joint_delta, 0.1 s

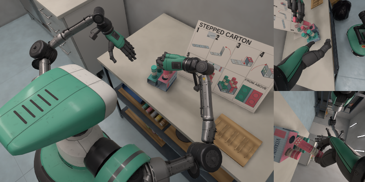R joints 79 32 -44 87 -62 68 58, 595 9 189, 56 72 -41, -78 62 4, 23, tips 15 28 124, 24 66 125, 6 65 125, -11 43 56, -22 42 51. L joints 110 63 -72 102 105 -96 -24, 490 259 162, -13 30 -94, -38 86 33, 62, tips 90 -72 73, 27 -144 97, 4 -153 102, -18 -144 98, -39 -125 83. Torso joints 146. Base. Camera 59 -368 878, 37 44 -82, 65 -75 -10

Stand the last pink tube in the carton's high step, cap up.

R473492515506512503425485t503531487i498485495m499485493r500500500l501499501 L500500500500500500500501t500500500i500500499m500500500r500500500l500500500
